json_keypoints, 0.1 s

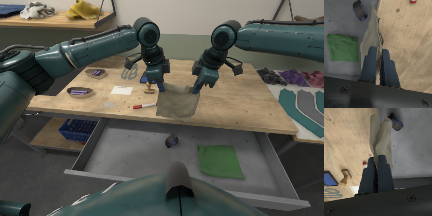R 527 -83 867, 13 20 -97, -99 -1 -13, 3. L 527 47 869, 13 -20 -97, 99 -1 14, 7. Base. Head 6 46. Camera 110 6 1185, 69 7 -72, 10 -100 0
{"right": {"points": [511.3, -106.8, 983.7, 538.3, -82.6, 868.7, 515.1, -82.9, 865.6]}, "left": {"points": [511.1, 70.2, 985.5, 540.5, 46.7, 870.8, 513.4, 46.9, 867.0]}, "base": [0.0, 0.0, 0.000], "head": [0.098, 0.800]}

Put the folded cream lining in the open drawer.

{"right": {"points": [511.2, -104.7, 983.9, 536.5, -80.8, 868.7, 516.7, -81.1, 866.0]}, "left": {"points": [510.9, 72.2, 985.4, 540.0, 48.5, 870.7, 513.9, 48.7, 867.1]}, "base": [0.0, 15.2, 0.000], "head": [0.098, 0.798]}
